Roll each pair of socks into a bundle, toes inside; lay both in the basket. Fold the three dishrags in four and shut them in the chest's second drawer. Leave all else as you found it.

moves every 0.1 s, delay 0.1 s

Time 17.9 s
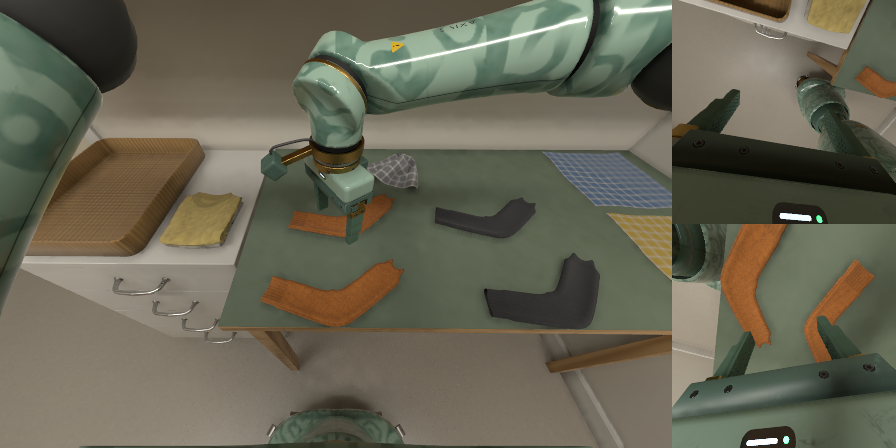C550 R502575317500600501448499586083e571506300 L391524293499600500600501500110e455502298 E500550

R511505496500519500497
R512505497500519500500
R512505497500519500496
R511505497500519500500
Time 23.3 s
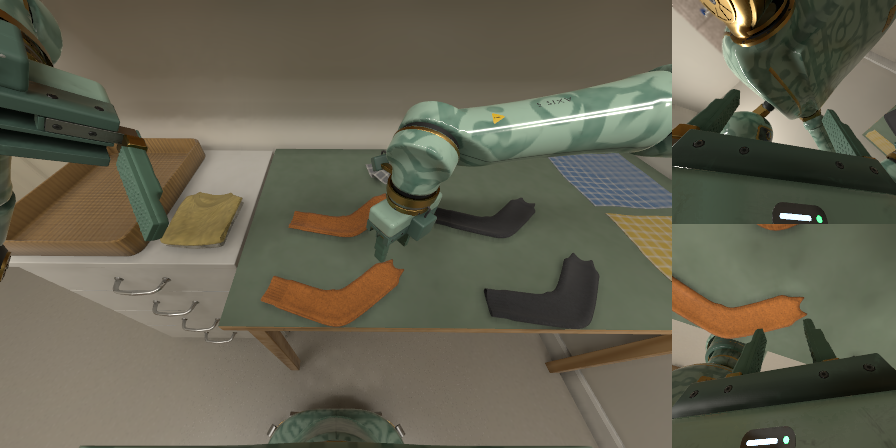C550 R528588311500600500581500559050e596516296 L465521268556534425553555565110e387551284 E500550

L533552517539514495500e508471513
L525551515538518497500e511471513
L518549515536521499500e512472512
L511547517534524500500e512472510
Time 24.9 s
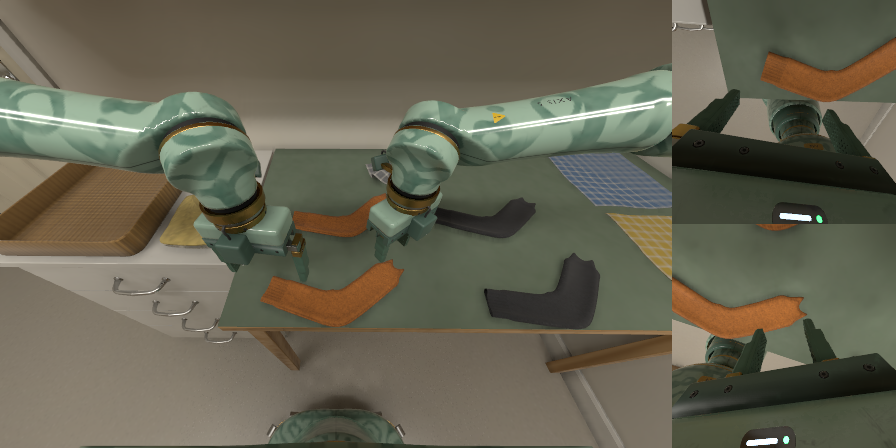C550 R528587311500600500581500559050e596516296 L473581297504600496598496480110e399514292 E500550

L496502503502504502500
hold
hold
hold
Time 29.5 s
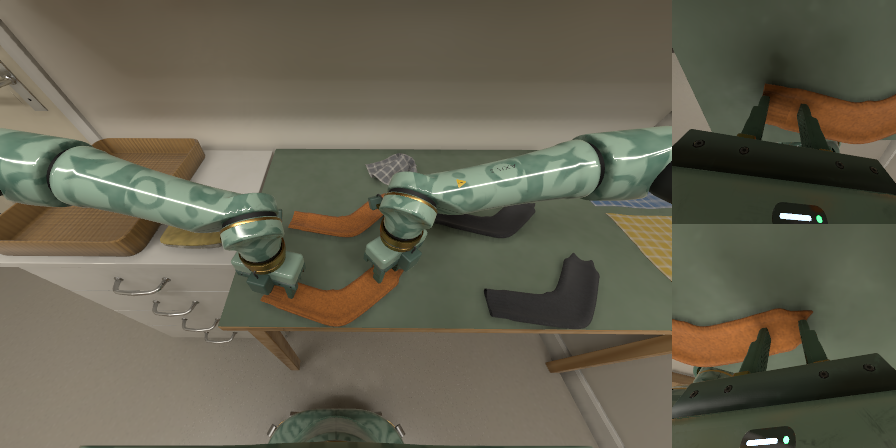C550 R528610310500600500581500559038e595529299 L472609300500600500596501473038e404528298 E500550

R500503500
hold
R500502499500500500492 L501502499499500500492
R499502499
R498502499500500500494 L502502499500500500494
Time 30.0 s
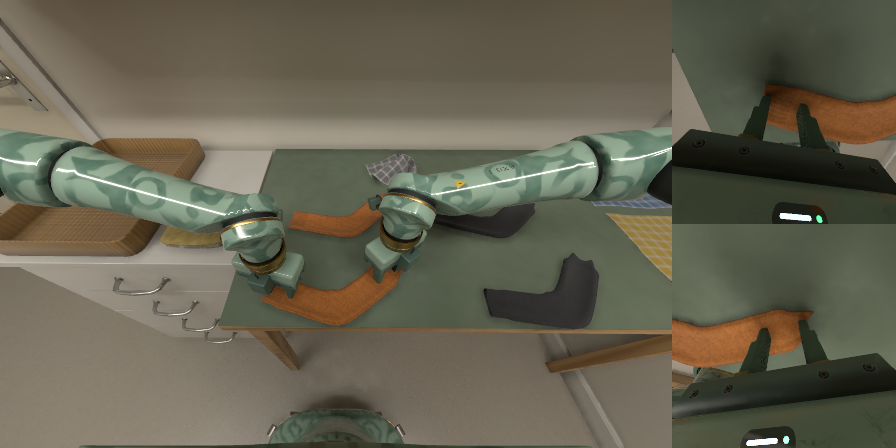C550 R528610310500600500581500559031e595530299 L472609300499600500596501472031e405528298 E500550

R498502498 L503502499
R498502498500500500493 L503502499500500499493
R498502498 L503502499
R498503498500500500493 L503502499500500500493
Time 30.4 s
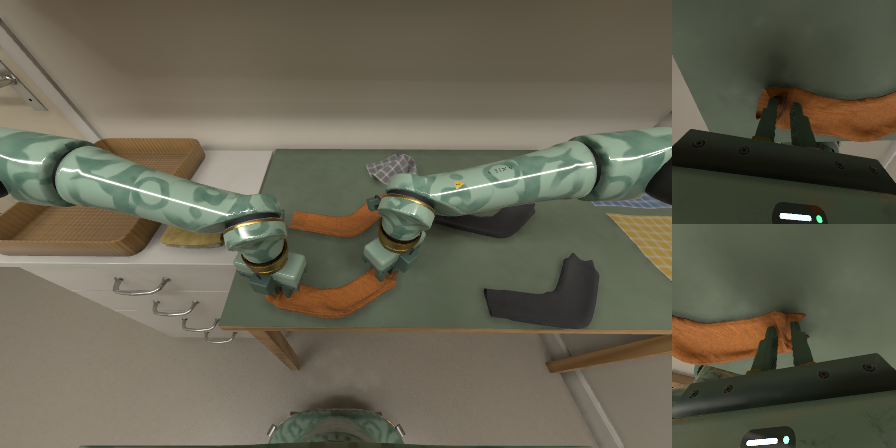C550 R528610310500600500581500558018e594530299 L473609300499600501596501473018e405528299 E500550

R498502497 L503502499
R498502497499500500496 L503502499499500500496
L503502499
R498503498500500500495 L503502498500500499495
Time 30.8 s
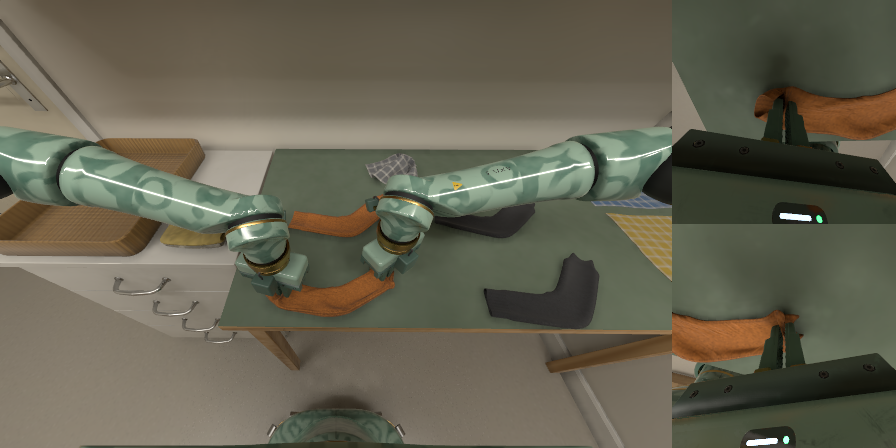C550 R527610309500600500581500558006e594530299 L474609300499600500596501473006e406528299 E500550

R497502497 L503502498
L503502499
L502502499
R499503498
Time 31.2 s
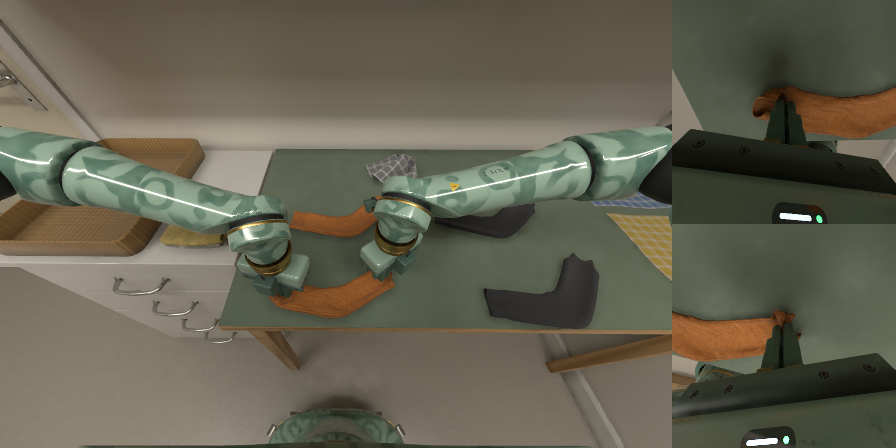C550 R526610309501600500581499558002e593530300 L475609299500600500596500473002e407529299 E500550

hold
hold
R500496502 L501495502
R500489505499499501500 L501488506
R500484508 L501484508
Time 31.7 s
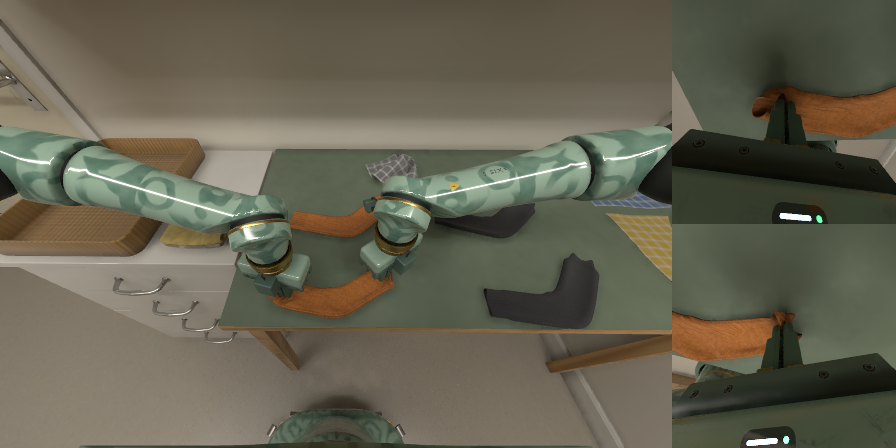C550 R526609309501600500581499559002e593529299 L475608299500600500596500473002e407528299 E500550

R501483508 L501483508
R501483509 L502482508499501500500
R501484510 L502483508
R501486514500499500500 L502486512500499500500
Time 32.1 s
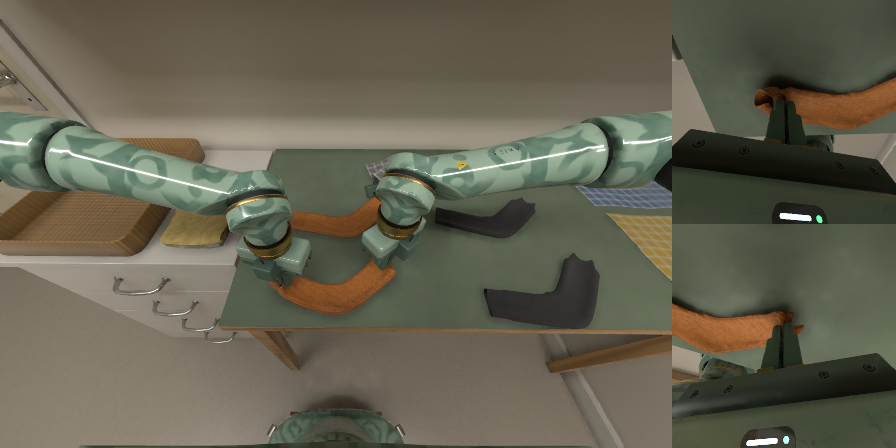C550 R526603313500600500581500559002e594526299 L476602303500600500596500472002e407524299 E500550

R502488518500498500500 L502488517500498500500
R502490521500497500500 L503490519500498500500
R502490522500497500500 L503491519500498500500
R501490522500498500500 L503490520501497500500
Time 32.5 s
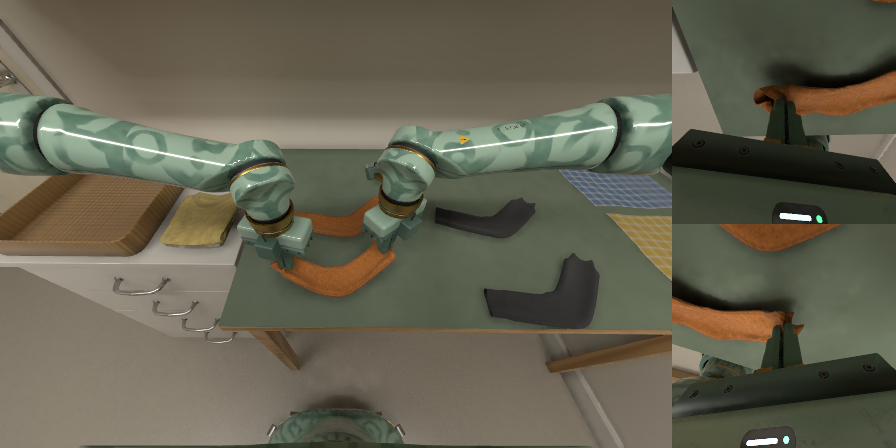C550 R527598320500600499579501561002e593523298 L477596309500600499597500474002e408521299 E500550

R502490522500498500500 L503490520501497500500
R503494521500498500500 L505494519
R505498522501498501500 L506498519500499500500
R506500522501498501500 L507500518500498500500
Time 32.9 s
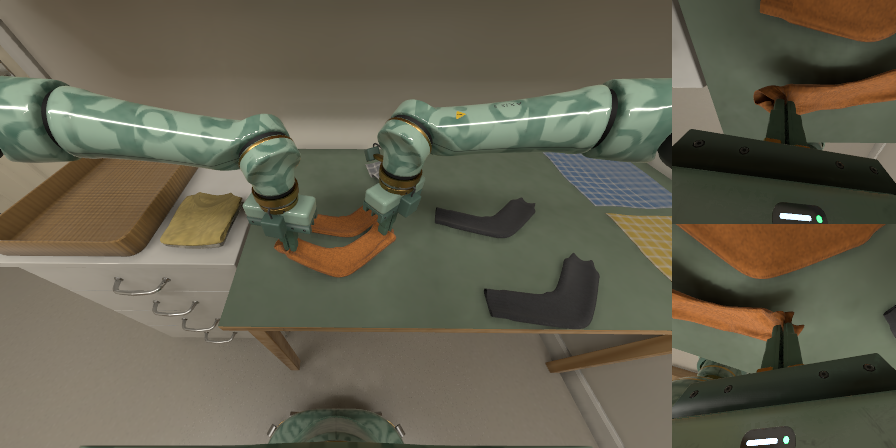C550 R528594329500600499577501564002e591521299 L478593318500600500597500478002e410519299 E500550

R507500522501498500500 L508500519
R506500521500498500500 L508500518
R506500521500498500500 L508500518500498500500
R506500522500498500500 L508500518
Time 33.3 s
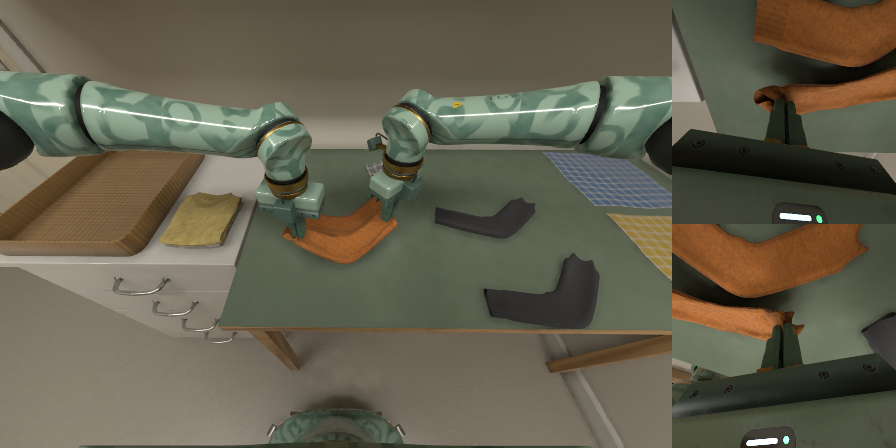C550 R531594338499600499575501566002e590522300 L482593326500600499598500479002e415520301 E500550

R507500522501498500500 L507500519501498500500
R506500522501498500500 L507500518
R506500520501498500500 L507500517
R504499513 L505499511500499500500
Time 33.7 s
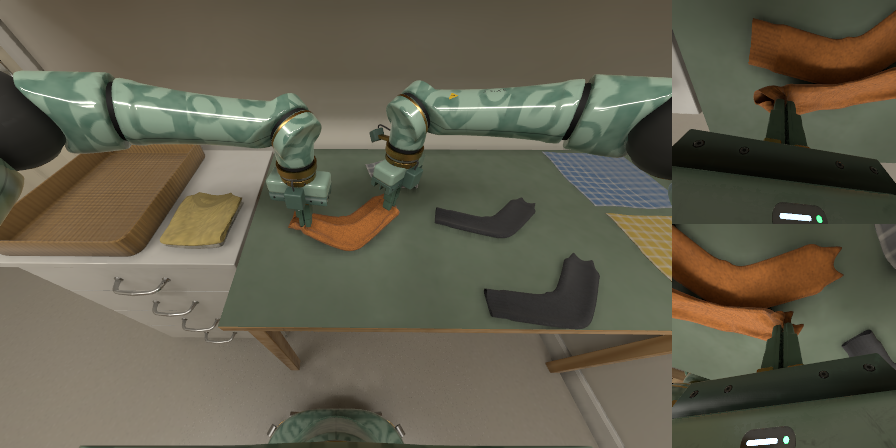C550 R534594348499600499573501568002e586523301 L485593334500600499598500482002e421521303 E500550

hold
hold
hold
hold
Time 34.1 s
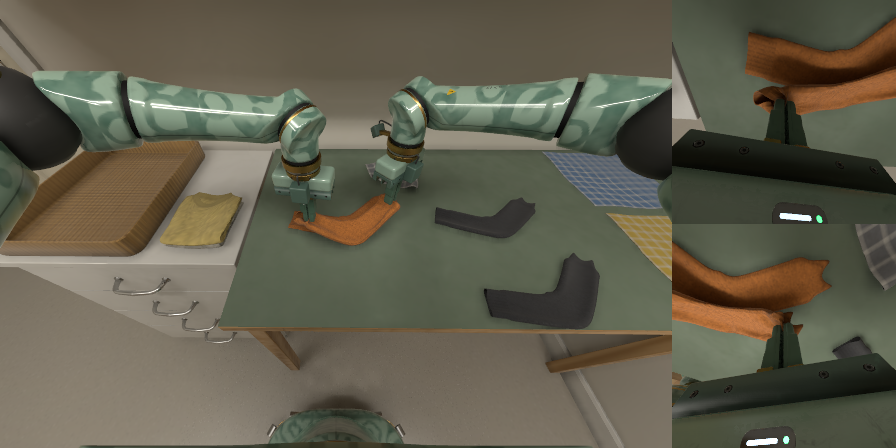C550 R535594351499600500573501569002e585523302 L486593336500600499598500483002e423521304 E500550

hold
R498502504 L498502505
R497503510 L496504510
R496504513500499500500 L496505513
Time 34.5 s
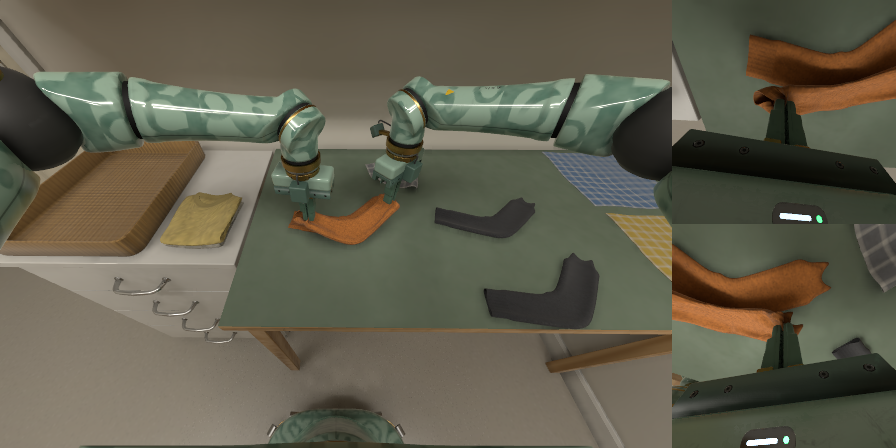C550 R534595353499600499573501569002e584524302 L485594338500600499598500483002e423522304 E500550

R496504513 L496505512501500499500
R497504512 L496505512
R497504512501499499500 L496505512
R497507511 L497507511
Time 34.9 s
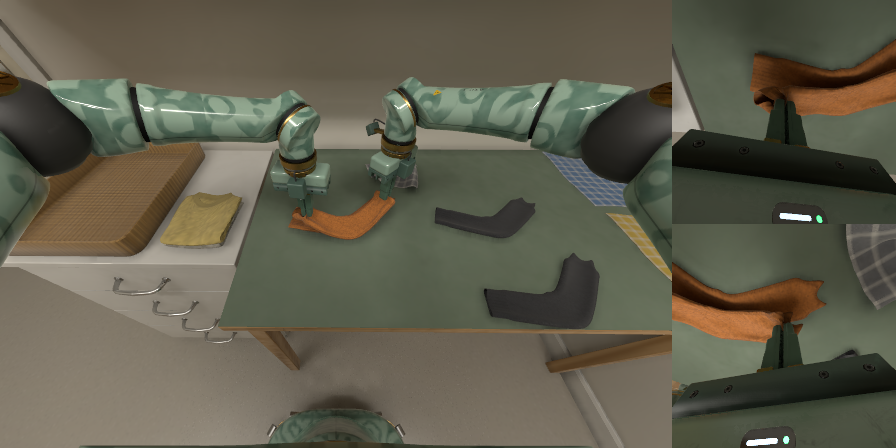C550 R533597358499600499572501569002e579526304 L484596343501600500598499482002e424524304 E500550

R497510510 L497510509
R497511509 L497512508
R497511508 L497512508
R498510505 L499511505
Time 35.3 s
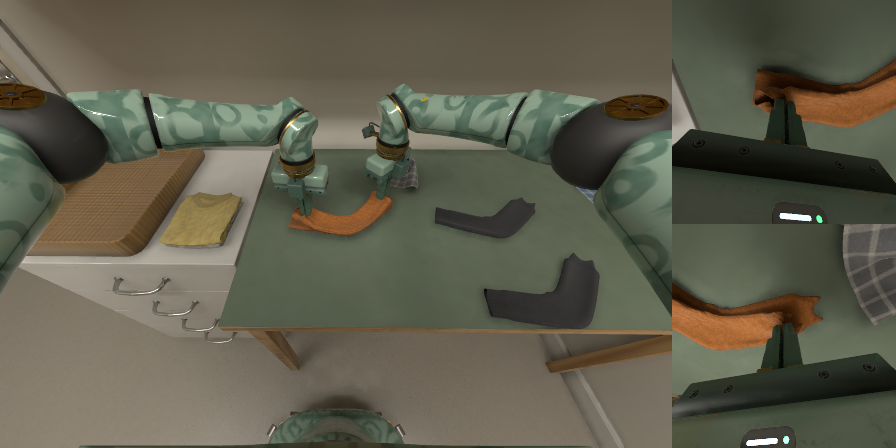C550 R532601362500600500572500570002e574529305 L483600347501600500598499482002e426527305 E500550

R499510502 L499511502
R500511501 L500511501
R499510501 L500510501
R499506500 L500506500
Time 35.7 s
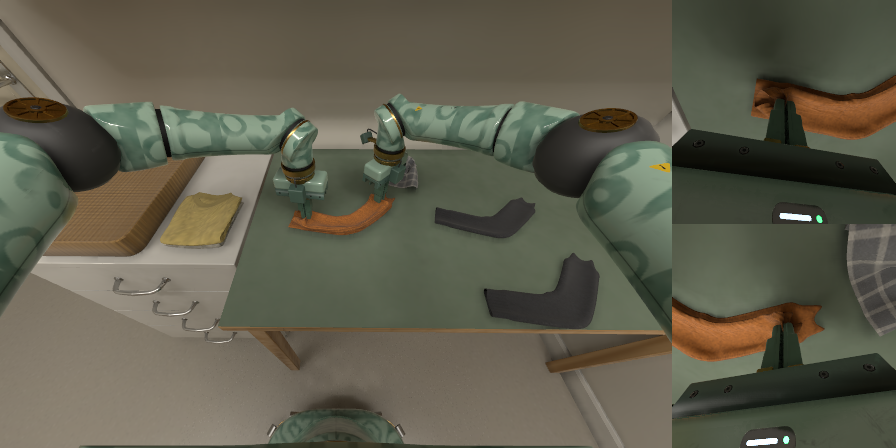C550 R532606364500600500572500570002e571533306 L482605349501600500598499482002e427530306 E500550

hold
hold
hold
L500500500
hold
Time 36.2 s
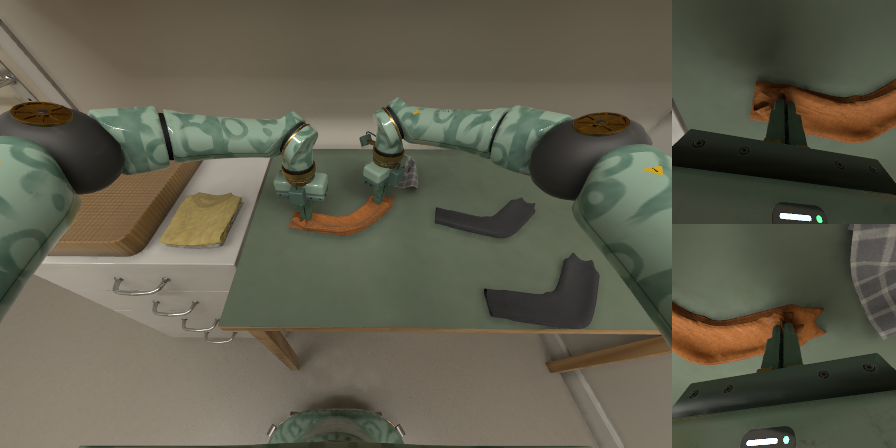C550 R531607364500600500572500570002e571534306 L482606349501600500598499482002e427531306 E500550

hold
L500499499
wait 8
R501501500500500501500 L500501500500499501500
R501502500500500501510 L500502500500499501510
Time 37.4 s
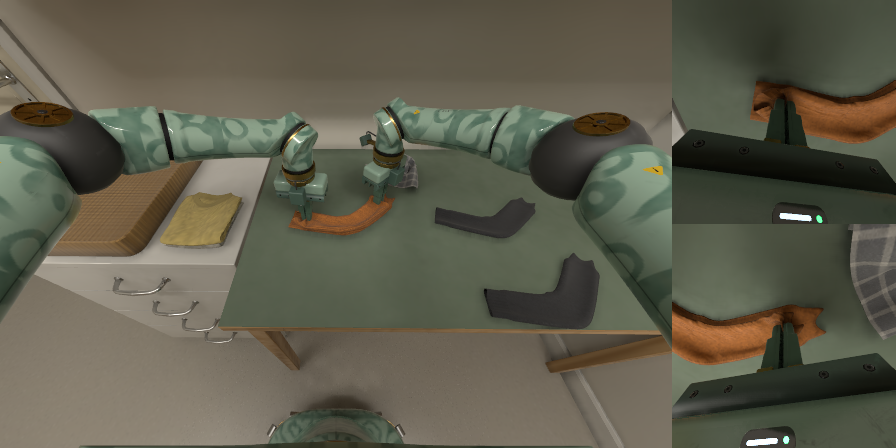C550 R531607364500600500572500570002e571534306 L482606349501600500598499482002e427531306 E500550

R502502501500500500507 L499502500500500501507
R502500502500500500506 L497500500500500500506
R502499502 L496499500
R502499501500500500519 L496499500500500500509
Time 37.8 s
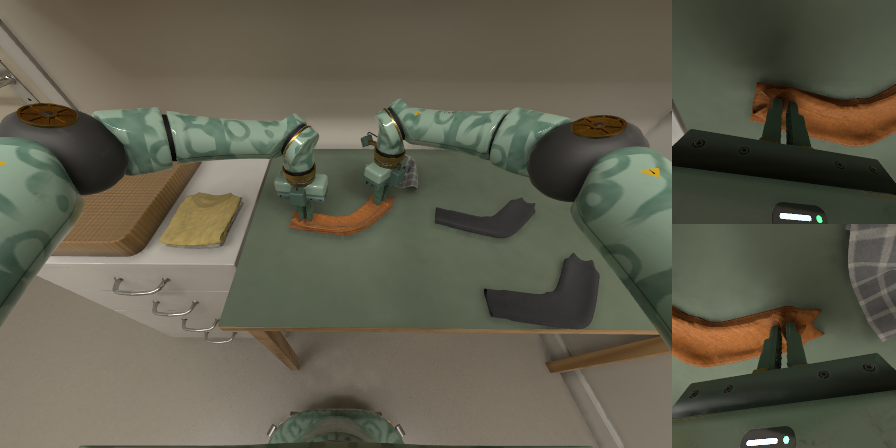C550 R532608364500600500572500570008e571534306 L482607349500600500599500483018e427531306 E500550

R502499501 L496499500
R503499502500500500509 L496499500500500500509
R503500502 L496499500
R502499502 L497499500
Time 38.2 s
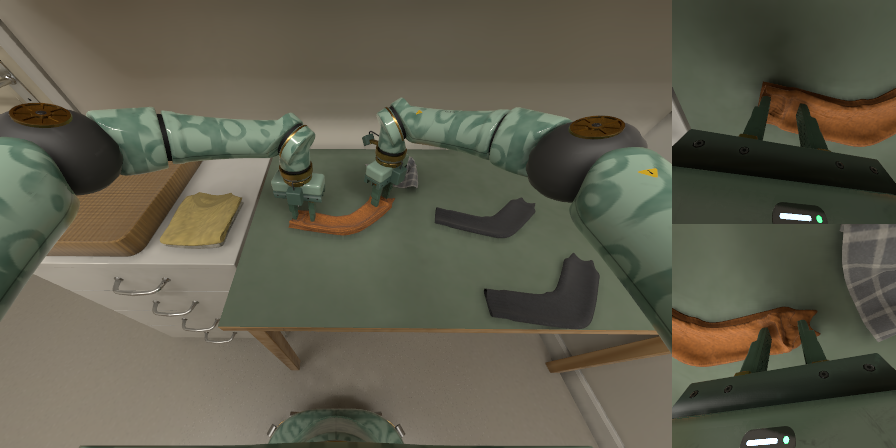C550 R533607365500600500572500570036e570535306 L480607349500600500599500483036e426531305 E500550

R501492501 L498493499
R501485500 L499486499
R501482499 L500482499
R500482499500500500504 L500481499
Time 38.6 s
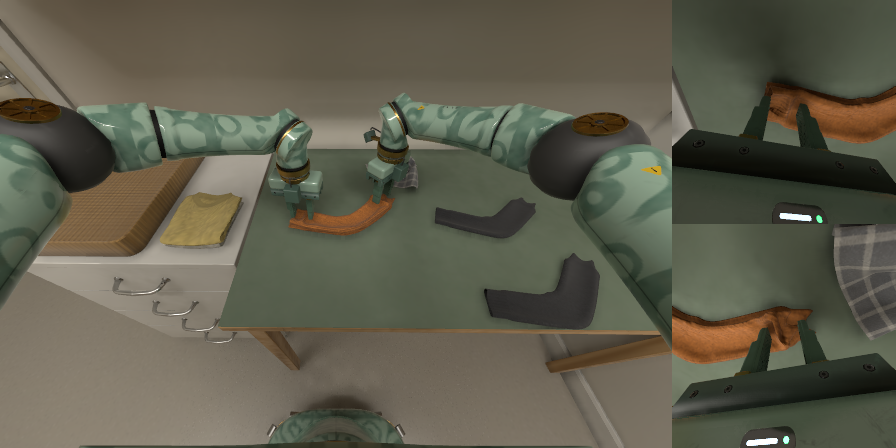C550 R534605366500600500572501570036e570533306 L479604350500600500599500483036e425529305 E500550

R500484500 L498481496
R500484500500500500505 L496480492
R500484499 L495479489
R500484499500500500505 L494479489
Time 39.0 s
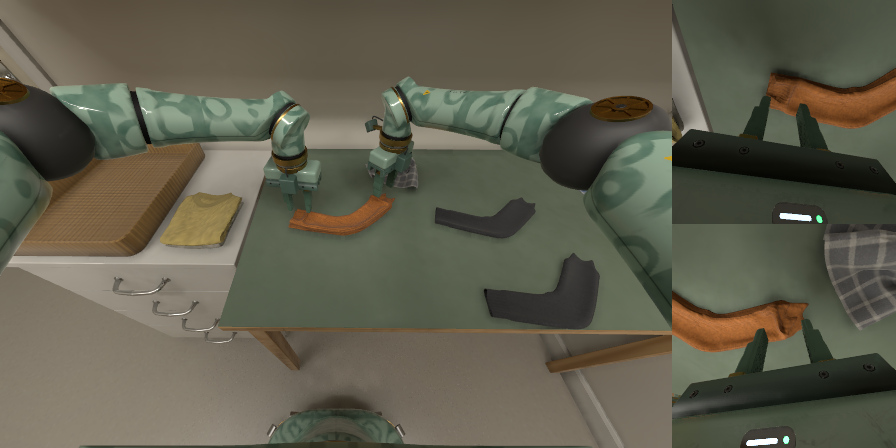C550 R534598366500600500572501570045e571529306 L478597348500600500599500483036e423524304 E500550

R500485499 L494480489
R500486499 L494481490
R500491499 L497488493
R500496499 L499495497
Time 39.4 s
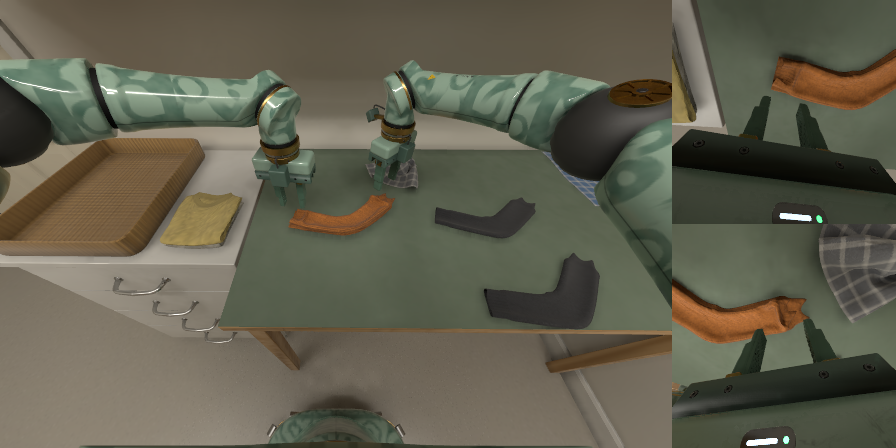C550 R534592366500600500572501570050e571526305 L476588344500600500599500483036e418519302 E500550

hold
hold
R501500499
R504500497 B501500503
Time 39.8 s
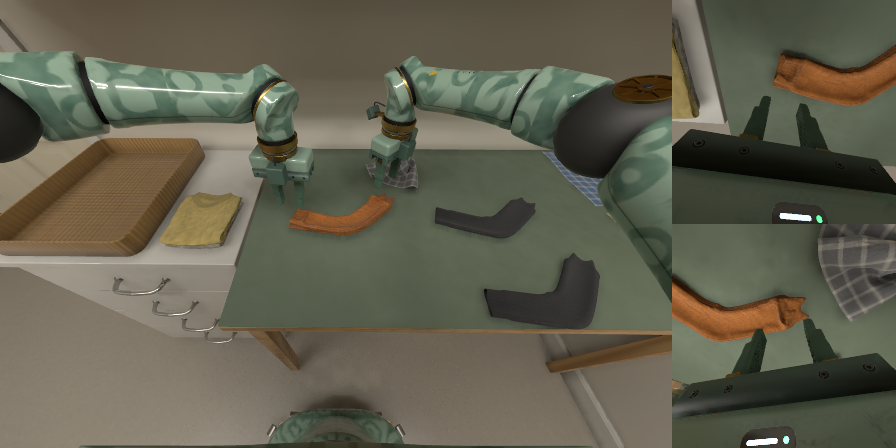C550 R534591366500600499572501570050e571525305 L476587343500600500599500483036e417518302 E500550

R507500495500501500500 B503500506
R510499493500502500500 B505499509
R512499491500503500500 B506499512
R516499488500503500500 B507499515
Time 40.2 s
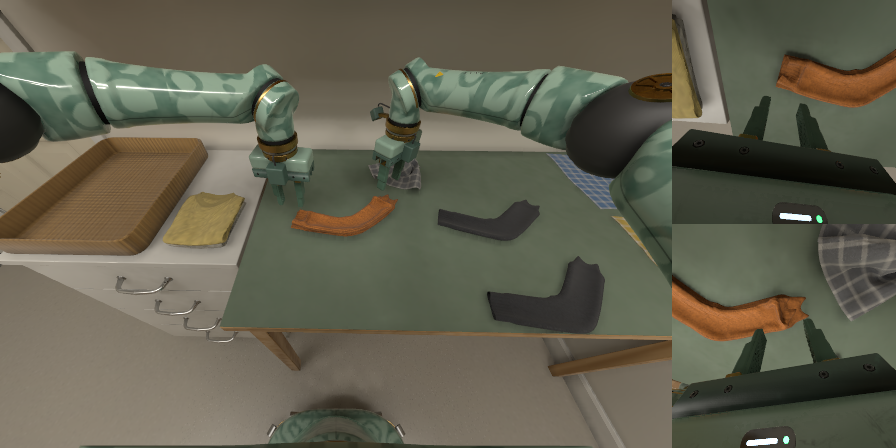C550 R537591364499600500573501569050e575525305 L476587343500600500599500483036e418518302 E500550

R518499486500503500500 B509499517
R520499484500504500500 B510498519
R522500483500505500500 B510498521
R522499482500505500500 B511498522
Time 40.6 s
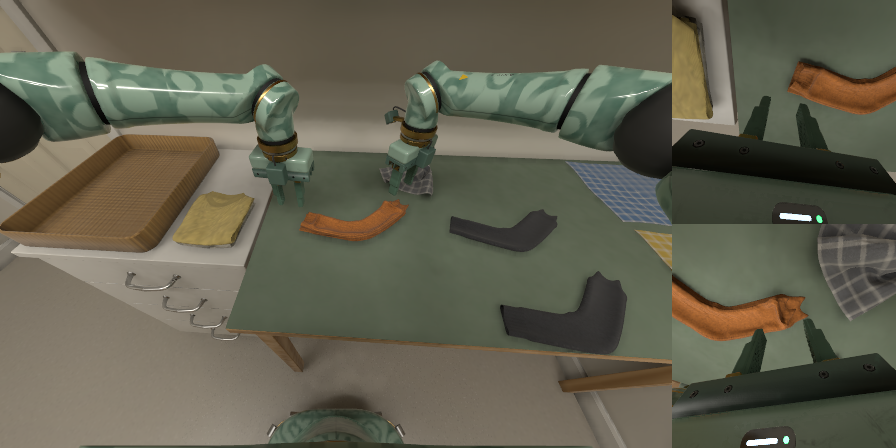C550 R544591359499600500576500565050e586523301 L476587343500600500599500483036e418518302 E500550

R522498480499504500500 B512499523
R522500480499504500500 B512499524
R523500479499505499500 B512498524
R522499479500505499500 B511498523
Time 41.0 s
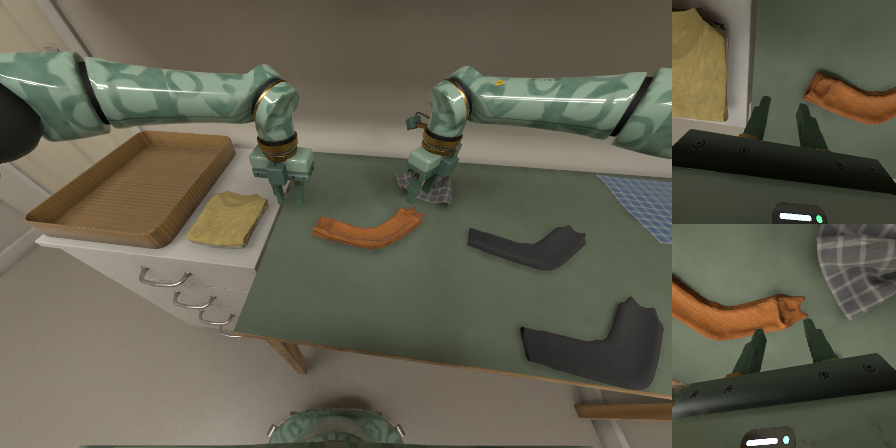C550 R553591351499600500580501560050e598521296 L476587343500600500599500483036e418518302 E500550

R521499479500504500500 B511498522
R519500480499504500500 B510499521
R517499482499504500500 B510499519
R514499484500504500500 B508499517
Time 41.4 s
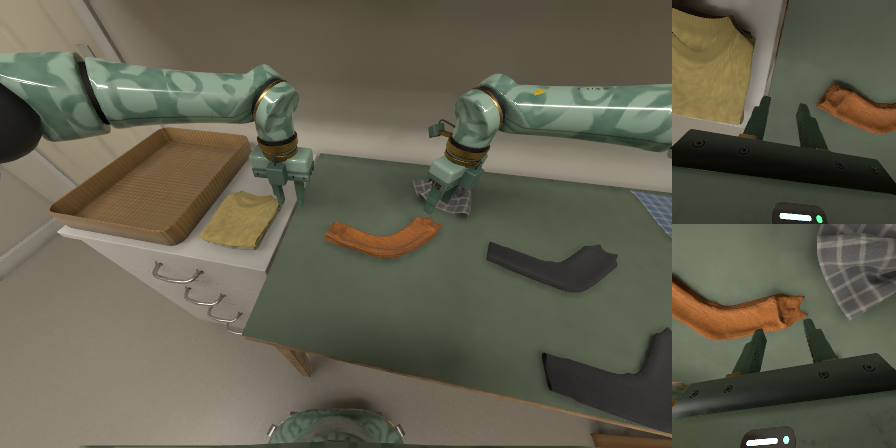C550 R562591342500600500584500554050e608521289 L476587343500600500599500483036e417518302 E500550

R512499486500503500500 B507498514
R510500488 B506499512
R508500491500501500500 B505499509
R505500494500501500500 B503500506
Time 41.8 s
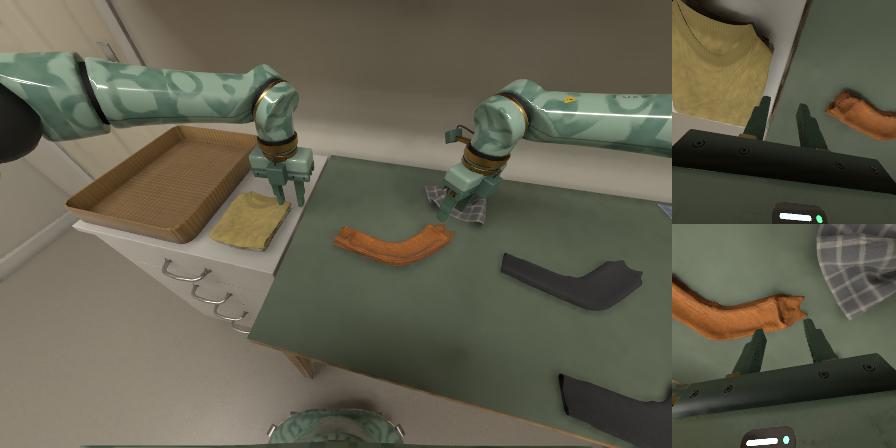C550 R567591337499600500586501551050e614521284 L476587343500600500599500483036e417518302 E500550

hold
hold
hold
hold
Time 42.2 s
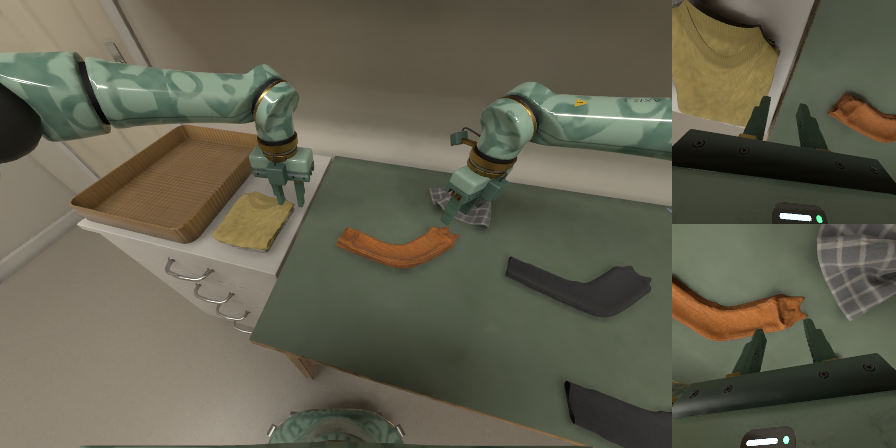C550 R568591335499600500587501550050e616521283 L476587343500600500599500483036e418518302 E500550

R501508500500500500497
R502515500
R503519501
R503519501
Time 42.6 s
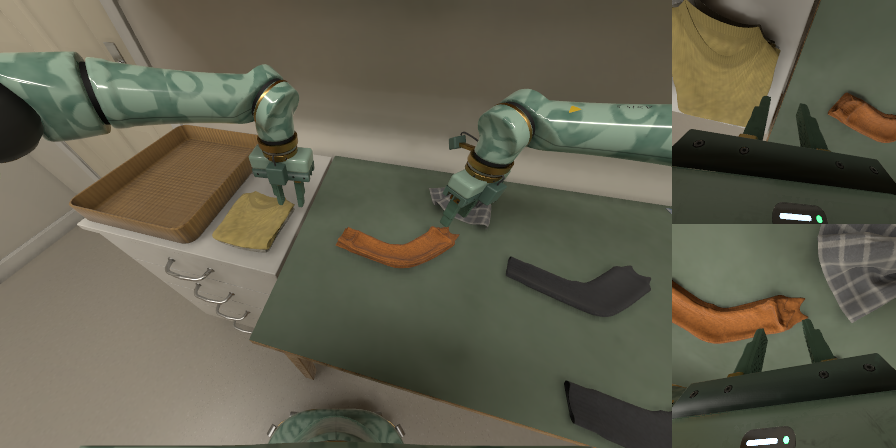C550 R569594335499600500587501550047e615522283 L476587343500600500599500483036e418518302 E500550

R503519501
R502519501
R501516500
R500513500
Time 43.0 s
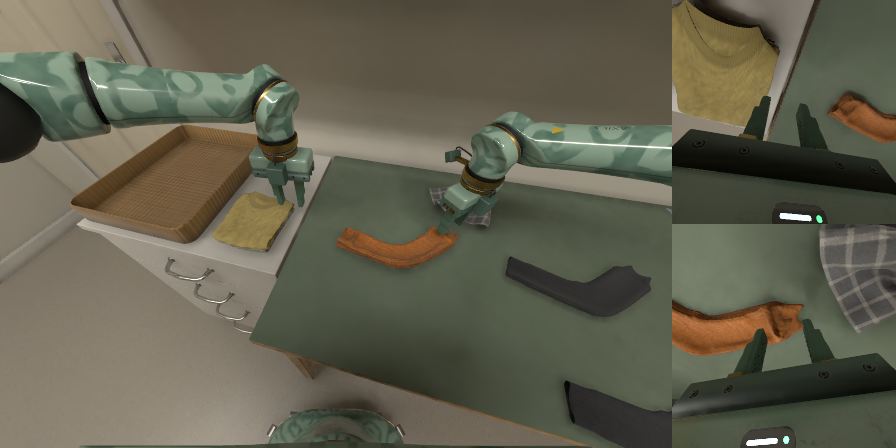C550 R570603336499600500587501550047e615527284 L476587343500600500599500483036e418518302 E500550

R500511499
R500510499
R500506499
hold
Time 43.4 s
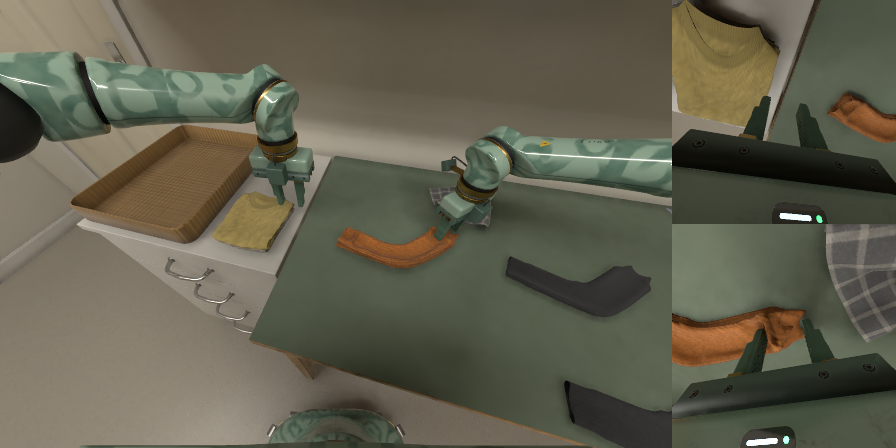C550 R570608336499600500587501550047e615529284 L476587343500600500599500483036e418518302 E500550

hold
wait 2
R500501500
R500502500
R500503500
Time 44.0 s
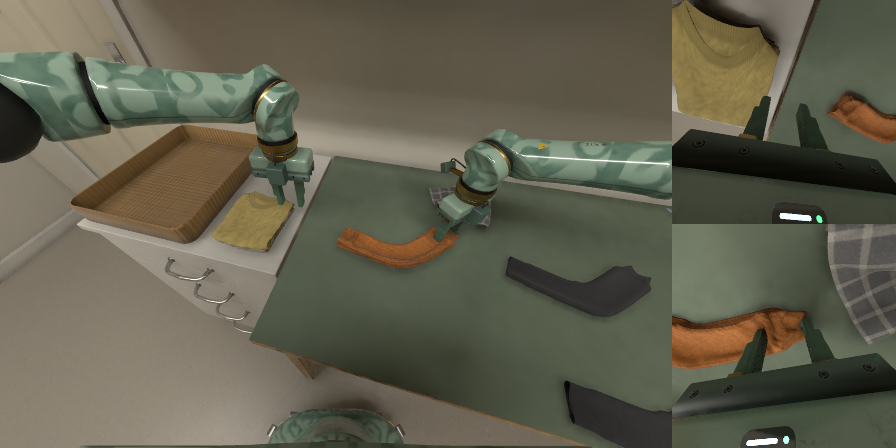C550 R570609336499600500587501550047e615530285 L476587343500600500599500483036e418518302 E500550

R500502499
R500503499
hold
hold
R500502500500501499491
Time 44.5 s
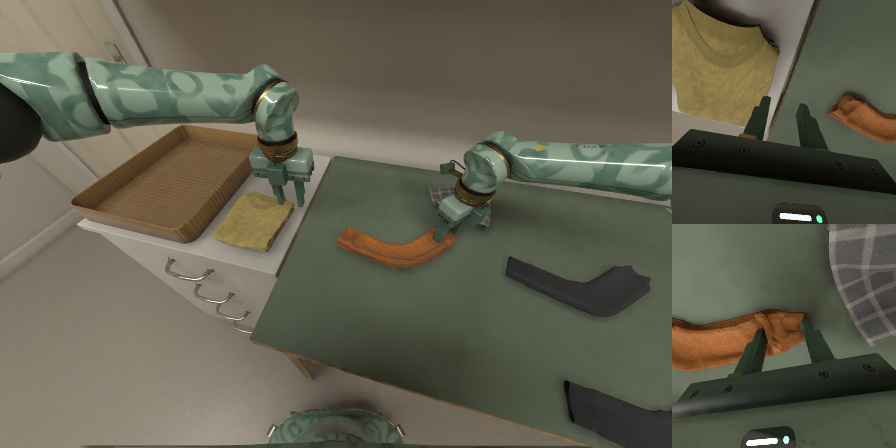C550 R570610336499600500587501550047e615530285 L476587343500600500599500483036e418518302 E500550

R499502499
R498502498500500499490
R498502498
R499503499500500500490
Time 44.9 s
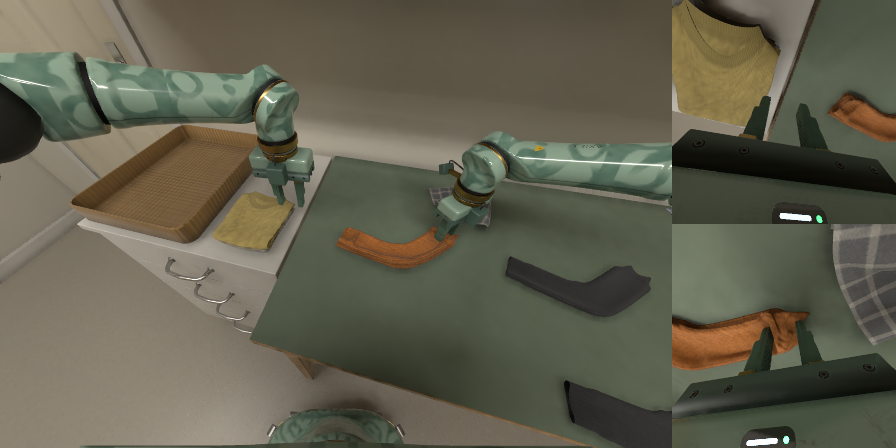C550 R569610336500600500587501550030e615530285 L476587343500600500599500483036e418518302 E500550

R498503498500500500490
R498502498501500499493
R498503498
R498503498500500500494
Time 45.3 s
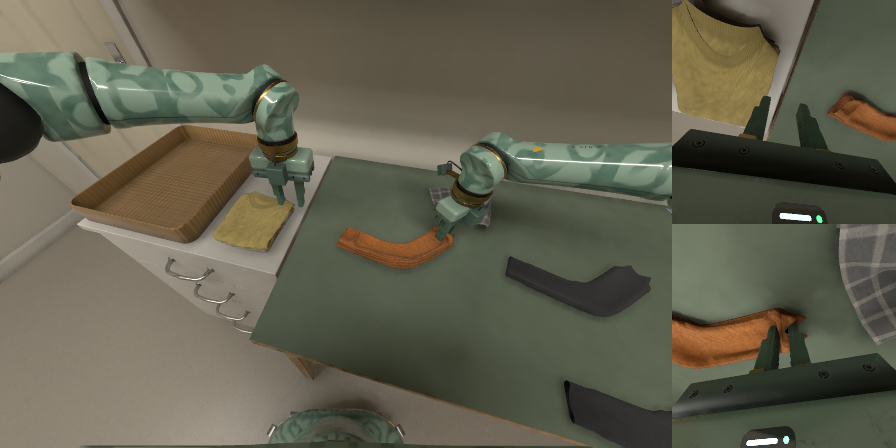C550 R568610335500600500587500550014e614530285 L476587343500600500599500483036e418518302 E500550

hold
R498503498500501500495
R497503497
R497503497
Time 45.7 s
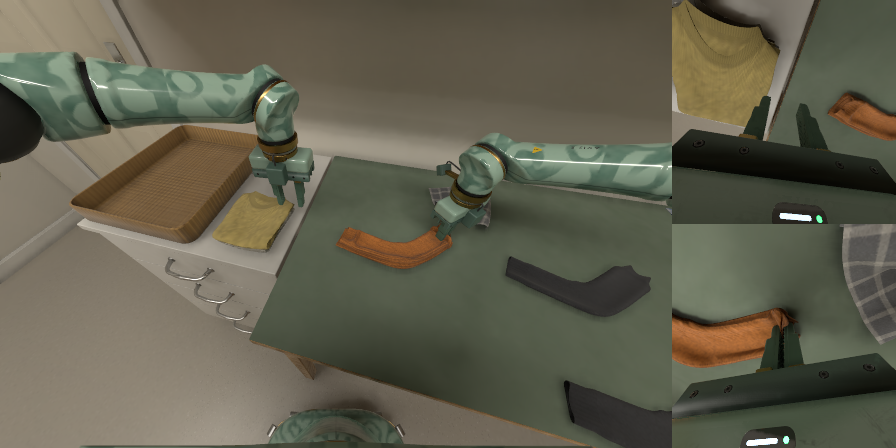C550 R567610335500600500587500549004e614530285 L476587343500600500599500483036e418518302 E500550

hold
hold
R499502498
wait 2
R498498497501499496500
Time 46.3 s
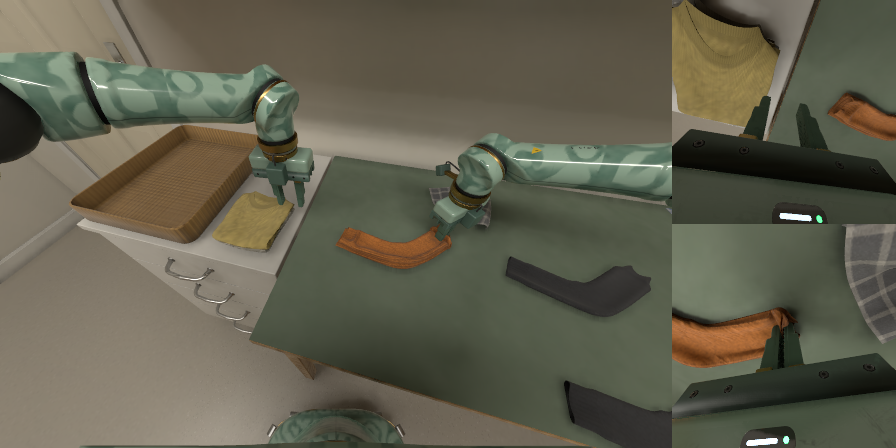C550 R567610335500600501587500549004e614530285 L476587343500600500599500483036e418518302 E500550

R497494496503499493500
R497491497504500491500
R498489497504500491500
R498490497505500491500
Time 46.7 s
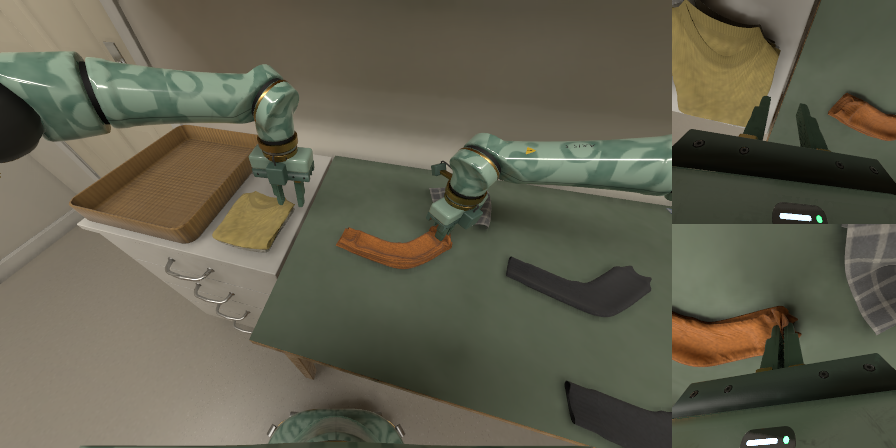C550 R566607334509599505586490550004e613528287 L476587343500600500599500483036e418518302 E500550

R497492497506500490500
R496494497506500490500
R495494497505500490500
R495493496505500490500
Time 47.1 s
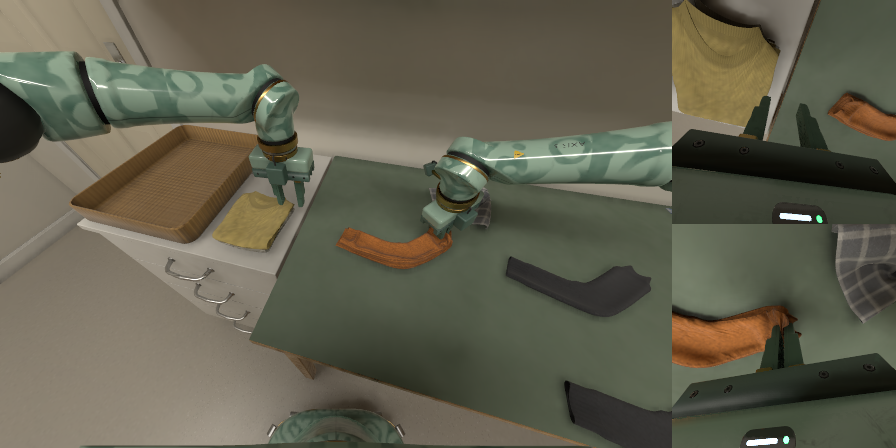C550 R564604333522597513584474549004e609523289 L476587343500600500599500483036e418518302 E500550

R495493496506500490500
R495496496506500490500
R494498496506500490500
R493499496506500490500
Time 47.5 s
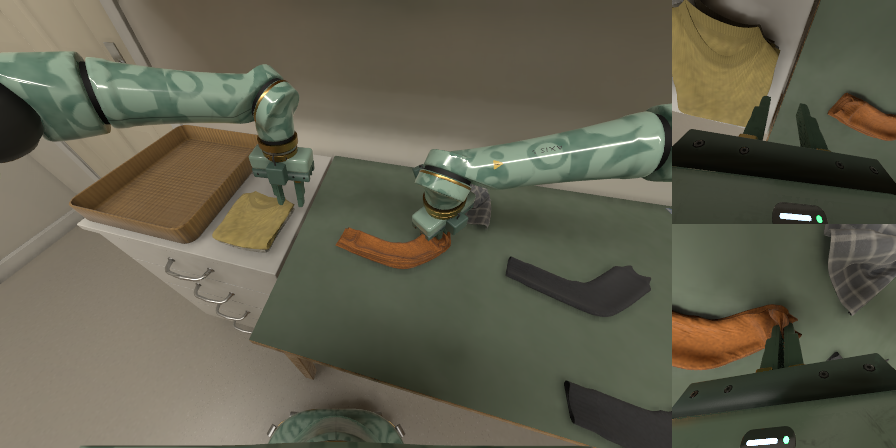C550 R562602331536591520579459546004e602520293 L476587343500600500599500483036e418518302 E500550

R493499495506500490500
R493499495505500490500
R494499496505500491500
R496499497503500494500
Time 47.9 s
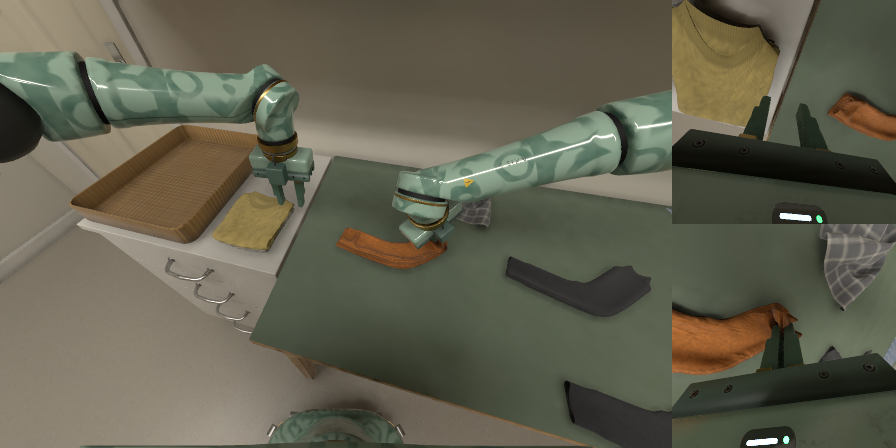C550 R559601330548583527572445542004e593518298 L476587343500600500599500483036e418518302 E500550

hold
hold
hold
R500500499
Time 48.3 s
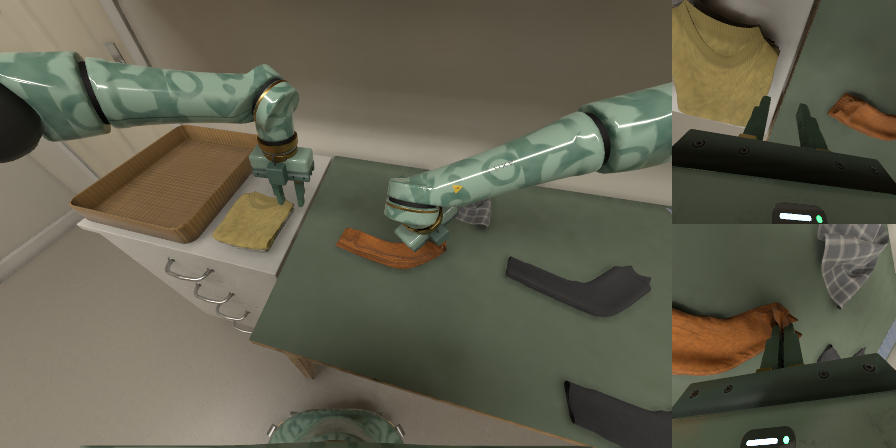C550 R558601329551581529570441541004e589517299 L476587343500600500599500483036e418518302 E500550

hold
R500501499
hold
R500500499
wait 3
